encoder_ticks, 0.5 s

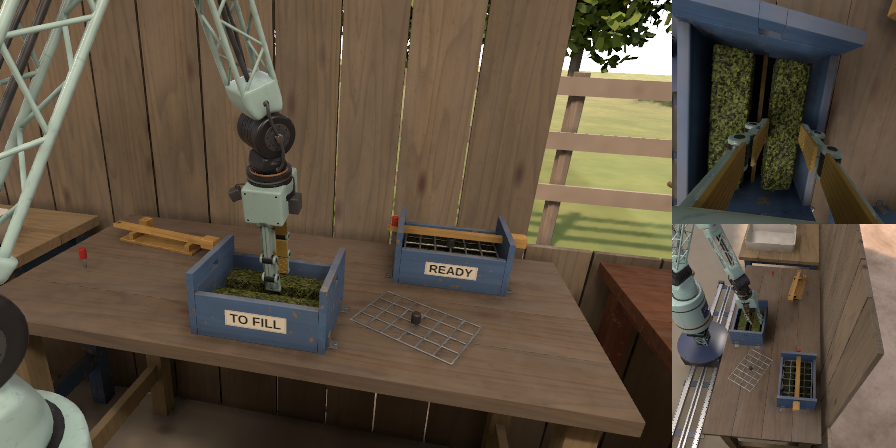R joints 24 24 133 19 14 -133, 580 -217 94, 19 0 -98, 98 0 19, 55. Torso joints 57. Base. Camera -301 -507 580, 92 17 -37, 19 -98 4
2323,2321,3559,2270,2207,535,55,57,0,0,2048

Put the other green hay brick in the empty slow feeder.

2331,2277,3531,2188,2282,622,49,57,0,0,2048
